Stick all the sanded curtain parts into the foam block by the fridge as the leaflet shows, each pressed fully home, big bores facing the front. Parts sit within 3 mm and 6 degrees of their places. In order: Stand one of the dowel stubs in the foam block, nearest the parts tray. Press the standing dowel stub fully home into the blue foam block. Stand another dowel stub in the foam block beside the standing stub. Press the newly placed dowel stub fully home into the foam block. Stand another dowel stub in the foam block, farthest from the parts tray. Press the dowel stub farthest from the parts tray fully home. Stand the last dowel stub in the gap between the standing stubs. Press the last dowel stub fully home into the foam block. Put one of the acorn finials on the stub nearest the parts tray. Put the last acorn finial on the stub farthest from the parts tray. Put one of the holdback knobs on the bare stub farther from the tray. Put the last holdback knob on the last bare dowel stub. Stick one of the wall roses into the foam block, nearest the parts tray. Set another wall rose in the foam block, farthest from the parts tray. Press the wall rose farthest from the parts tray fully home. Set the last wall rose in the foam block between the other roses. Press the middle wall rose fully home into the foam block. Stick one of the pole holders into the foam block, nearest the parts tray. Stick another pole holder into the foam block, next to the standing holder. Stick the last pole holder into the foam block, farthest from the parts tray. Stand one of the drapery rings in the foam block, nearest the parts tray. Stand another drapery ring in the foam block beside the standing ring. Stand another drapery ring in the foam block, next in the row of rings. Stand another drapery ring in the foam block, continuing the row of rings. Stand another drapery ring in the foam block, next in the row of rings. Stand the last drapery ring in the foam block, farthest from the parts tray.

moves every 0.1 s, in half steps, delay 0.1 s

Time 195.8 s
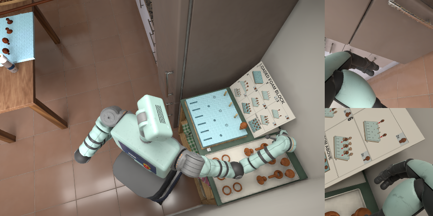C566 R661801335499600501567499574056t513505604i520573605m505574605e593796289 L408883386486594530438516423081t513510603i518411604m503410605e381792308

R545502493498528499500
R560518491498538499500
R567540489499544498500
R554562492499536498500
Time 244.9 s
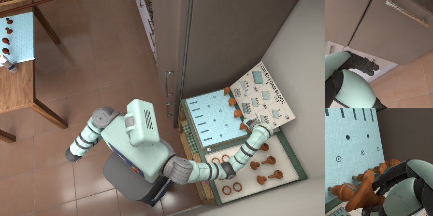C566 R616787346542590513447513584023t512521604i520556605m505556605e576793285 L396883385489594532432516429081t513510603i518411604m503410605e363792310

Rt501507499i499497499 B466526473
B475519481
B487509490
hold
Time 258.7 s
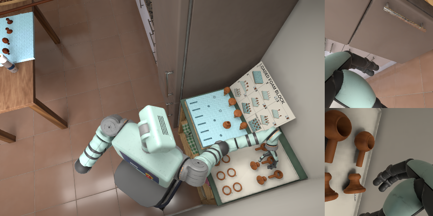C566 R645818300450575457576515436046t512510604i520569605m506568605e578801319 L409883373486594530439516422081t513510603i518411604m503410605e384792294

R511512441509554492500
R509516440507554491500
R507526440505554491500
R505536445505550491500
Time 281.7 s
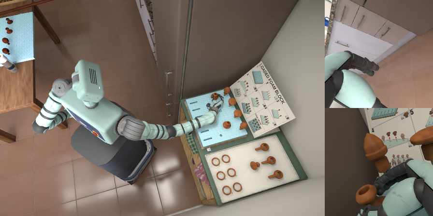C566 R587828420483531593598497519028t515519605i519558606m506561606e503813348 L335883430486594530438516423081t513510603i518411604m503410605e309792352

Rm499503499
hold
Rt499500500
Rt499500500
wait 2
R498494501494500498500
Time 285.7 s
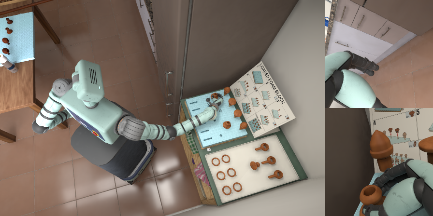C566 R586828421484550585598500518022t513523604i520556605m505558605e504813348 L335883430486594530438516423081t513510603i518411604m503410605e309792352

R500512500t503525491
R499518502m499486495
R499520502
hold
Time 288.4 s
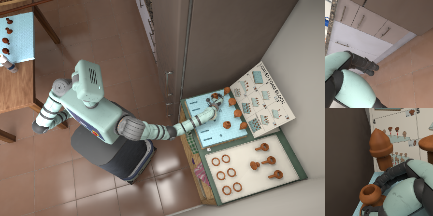C566 R586828421484550585598500518032t513518604i519561606m506564605e504813347 L335883430486594530438516423081t513510603i518411604m503410605e309792352

Rm499503500
hold
hold
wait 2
R498486499
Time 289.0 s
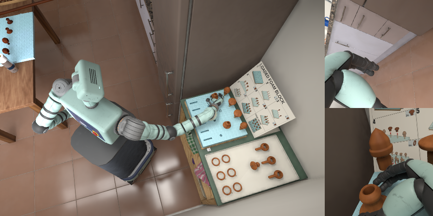C566 R586828421484550585598500518046t513510604i520569606m505569605e504813347 L335883430486594530438516423081t513510603i518411604m503410605e309792352

R498472499
R500450500
R501430498
R495414488494506500500
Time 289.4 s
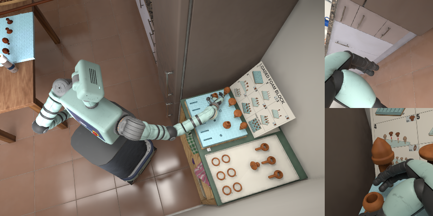C566 R586822421484550585598500518047t513510604i520569606m505569605e505812347 L335883430486594530438516423081t513510603i518411604m503410605e309792352

R491408473484514498500e508496492
R488418453474522497500e505498491
R484436438465532499500
R481454431460536502500
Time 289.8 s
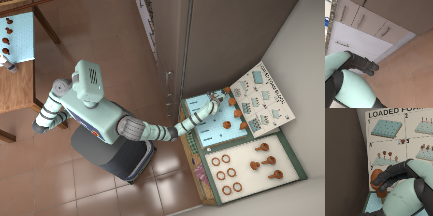C566 R585805414493560580600501508047t513510604i520569606m505569605e507811345 L335883430486594530438516423081t513510603i518411604m503410605e309792352

R484466427458536503500
R486476428457538505500
R486484430458538509500
R485490432457536513500
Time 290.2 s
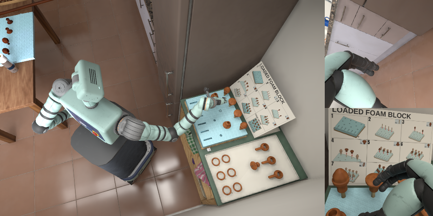C566 R582798397512581557598501479047t513510604i520569606m505569605e508810345 L335883430486594531438516423081t513510603i518411604m503410605e309792352

R487494432458536516500
R488496439464534517500
R489496449471528515500
R493498473483514510500
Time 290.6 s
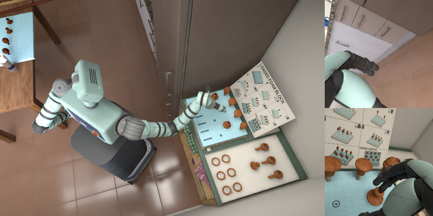C566 R579797382514595528588501453047t513510604i520569606m505569605e508808354 L335883430486594531438516423081t513510603i518411604m503410605e309792352

R498500491493504504500
hold
hold
hold
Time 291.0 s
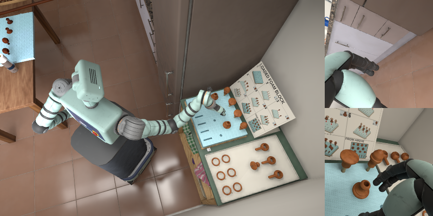C566 R579797378512597520585501447047t513510604i520569606m505569605e508807356 L335883430486594530438516423081t513510603i518411604m503410605e309792352

B501494500
B503483500
B505472501
B507462501
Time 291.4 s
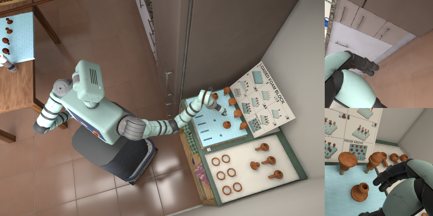C566 R582796377512597520585500447047t513510604i520569606m505569605e511807355 L339884429487594530438516423081t513510603i518411604m503410605e312792351

B509453500
B510445500
B511441501
B511438501
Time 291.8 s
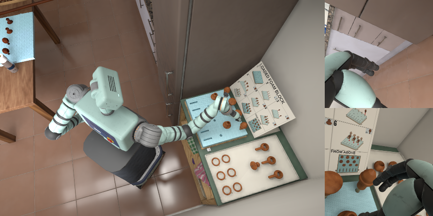C566 R604797367512597520585501447047t513510604i520569606m505569605e530807347 L360883419486594530438516423081t513510603i518411604m503410605e331792342

R498496501 B511437501
B511440501
B510444501
B509451501
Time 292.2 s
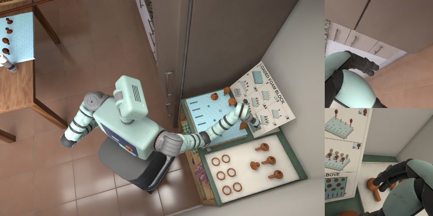C566 R629797356511597520585501448047t513510604i520569606m505569605e555807336 L385883407486594531438516423081t513510603i518411604m503410605e356792331

B508459501
B506468501
B503480500
B501491500
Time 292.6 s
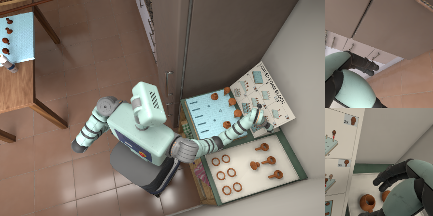C566 R645797350511597520585501448047t513510604i520569606m505569605e572807329 L401883400486594530439516423081t513510603i518411604m503410605e373792323

hold
hold
hold
hold
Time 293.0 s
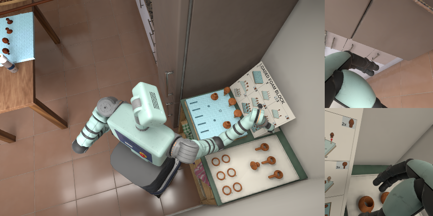C566 R645796350512597520585500448047t513510604i520569606m505569605e574807328 L401883400486594530439516423081t513510603i518411604m503410605e375792322

hold
hold
hold
hold
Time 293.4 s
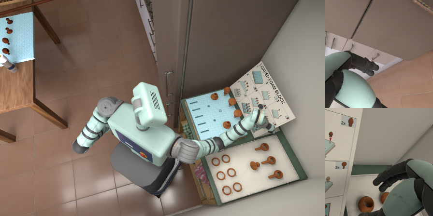C566 R646797349511597520585501448047t513510604i520569606m505569605e575807328 L402883400486594530439516423081t513510603i518411604m503410605e376792322

R498496477490512507500
R500496448477524514500
R501496430471532521500e506474537
R500498419468538526500e509468544
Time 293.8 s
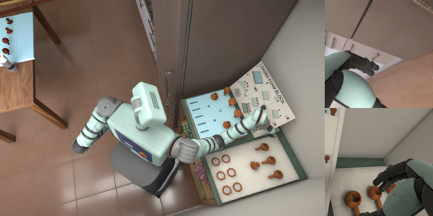C566 R645797341506599508578501438047t513510604i520569606m505569605e575805330 L401883400486594530439516423081t513510603i518411604m503410605e376792322

R496506416468540533500e513466535
R495514413469542535500e519466522
R495528415471540536500e518470511
R491544421475538537500e518476503
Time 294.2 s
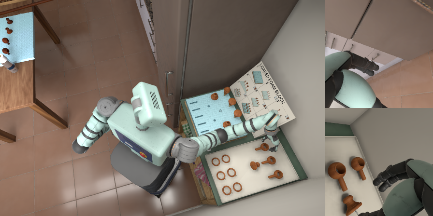C566 R644800322480597489555501417047t513510604i520569606m505569605e578798337 L401883400486594530439516423081t513510603i518411604m503410605e376792322

R491564427480536534500e516484494
R492580438483530531500e516490486
R494590453487522523500
R497592468494514515500
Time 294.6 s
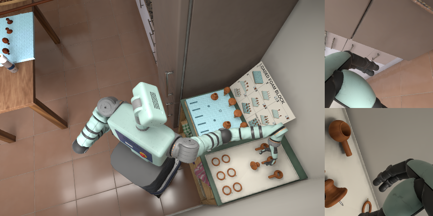C566 R642815307453587484533501405047t513510604i520569606m505569605e582794336 L401883400486594530439516423081t513510603i518411604m503410605e376792322

R497582482498508508500
R496562491499504504500
R497532497
R498508499
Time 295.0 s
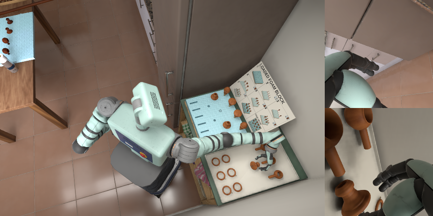C566 R641832304446583485527500404047t513510604i520569606m505569605e584795331 L401883400486594530439516423081t513510603i518411604m503410605e376792322

hold
hold
hold
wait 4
R500514500498500499500
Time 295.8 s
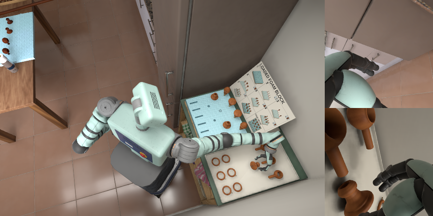C566 R641833304447583485527500404047t513510604i520569606m505569605e584795330 L401883400486594530439516423081t513510603i518411604m503410605e376792322

R501534498
R501538498
R500532500501500498500
R500516500
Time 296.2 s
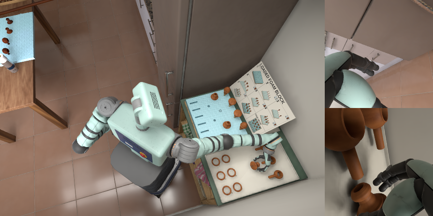C566 R642840303447583485527499404047t513510604i520569606m505569605e584796328 L401883400486594530439516423081t513510603i518411604m503410605e376792322

hold
R498496501
hold
hold
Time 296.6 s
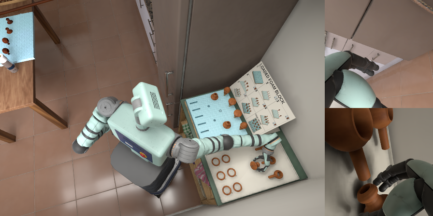C566 R642841303447584485527499404047t513510604i520569606m505569605e584796328 L401883400486594530439516423081t513510603i518411604m503410605e376792322

hold
Rt500506500i500495500m500495500
hold
Ri500495500m500495500
Rt500504500i500494500m500495500
Rt499504500i500494500m500495500
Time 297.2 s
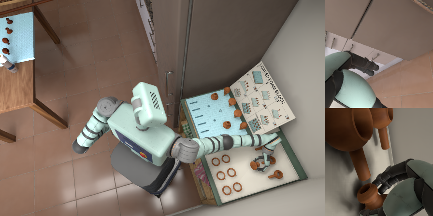C566 R642841303447584485527499404037t513515605i520564606m505564605e584796328 L401883400486594530439516423081t513510603i518411604m503410605e376792322

Rt499504500i500494500m500495500
Rt500504500i500494500m500495500
Rt500504500i500494500m500495500
Rt500499500i500493500m500494500
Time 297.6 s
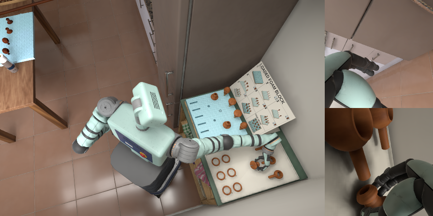C566 R642841303447584485527499404026t513519605i520557606m505558606e584796328 L401883400486594530439516423081t513510603i518411604m503410605e376792322

Rt500503499i500498499m500498499
Rt501509498i499498498m500498498
Rt501512498i499498499
R498494499m500497499
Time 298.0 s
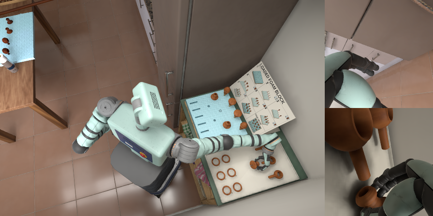C566 R642841303447584485527499404024t512518604i520554605m505556605e584796328 L401883400486594530439516423081t513510603i518411604m503410605e376792322

R498486499t501509498i500496499m500496499
R498480499i500495499
R498478499
R498482499
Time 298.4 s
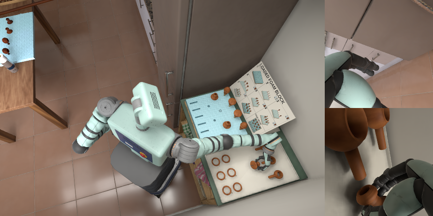C566 R642839303447584485527500404023t513520604i520555606m506557605e584796328 L401883400486594530439516423081t513510603i518411604m503410605e376792322

hold
hold
hold
R499468502
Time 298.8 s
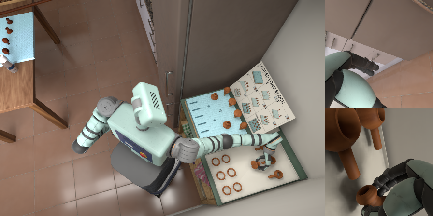C566 R642838303447584485527499404023t513520604i520555606m506557605e584796329 L401883400486594530439516423081t513510603i518411604m503410605e376792322

R498438506501498498500
R497418512502496494500
R497406520502494492500
R497400532504492487500
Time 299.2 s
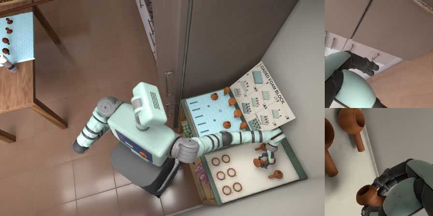C566 R642824305450586485529500404023t513520604i520554606m506557605e583795333 L401883400486594530439516423081t513510603i518411604m503410605e376792322

R496404543505488481500e488490536
R497410555509484475500e482494536
R496420567512482470500e477496539
R496434580516478465500
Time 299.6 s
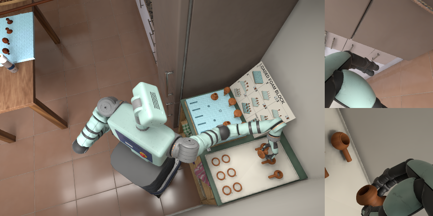C566 R642804316468594486539500408023t513520604i520554606m506557605e580793341 L401883400486594530439516423081t513510603i518411604m503410605e376792322

R496446588519476462500
R497462593521474460500
R497478593526474459500
R498488591530474461500
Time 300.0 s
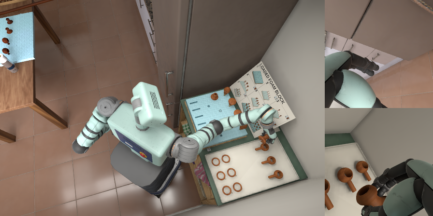C566 R643795336499600498556499417023t513520604i520554606m506557605e572795349 L401883400486594530439516423081t513510603i518411604m503410605e376792322

R498496589529474462500e461536499
R500500575527476470500
R501500556523482477500
R500500531514490487500
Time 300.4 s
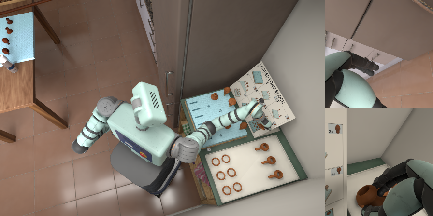C566 R643794355523595520570498429023t513520604i520554606m506557605e564802350 L401883400486594530439516423081t513510603i518411604m503410605e376792322

hold
R500498500
hold
hold
hold
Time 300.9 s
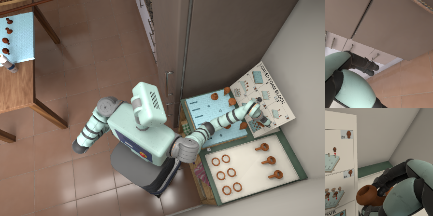C566 R644794358526593525572499431023t513520604i520554606m506557605e562803350 L401883400486594530439516423081t513510603i518411604m503410605e376792322

hold
R501498498
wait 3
R499496498 B497502500
B490507500
B480515499
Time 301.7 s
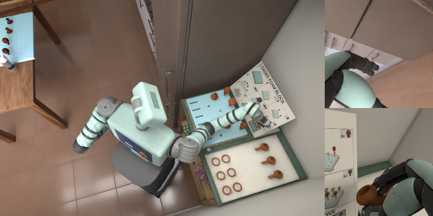C566 R643795358525594525572499431023t513520604i520554606m506557605e561803350 L401883400486594530439515423081t513510603i518411604m503410605e375792322

B470523499
B461529499
B455534499
B453536499
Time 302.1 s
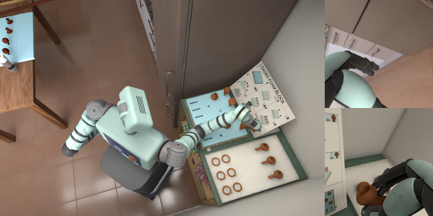C566 R625794351526593525572499430023t513520604i520554606m506557605e546803344 L383883394486594530438516423081t513510603i518411604m503410605e360792317

B453535499
B455533499
B460530499
B467525499
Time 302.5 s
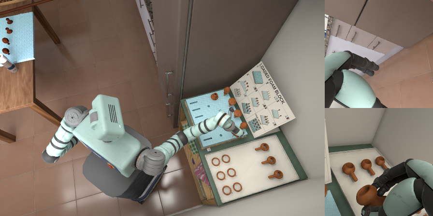C566 R601794342526593525572499430023t513520604i520554606m506557605e522803336 L359883386486594531438516423081t513510603i518411604m503410605e336792309

B476517500
B488509500
hold
hold
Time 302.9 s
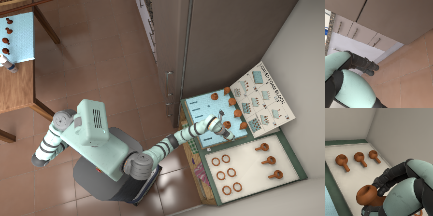C566 R590793338526593525572498430023t513520604i520554606m506557605e510803331 L348883382487594531438516423081t513510603i518411604m503410605e323792304

hold
hold
hold
R492492523511492491500
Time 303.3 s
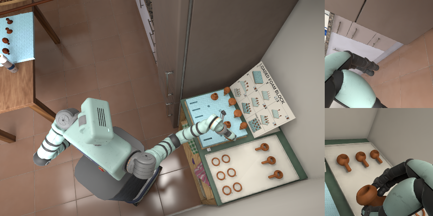C566 R592794339526594524572499430023t513520604i520554606m506557605e510803331 L350883382486594530438516423081t513510603i518411604m503410605e323792305

R496496553522484481500
R499498574530478475500
R499500587536474473500e479534471
R498504591541472472500e494542445
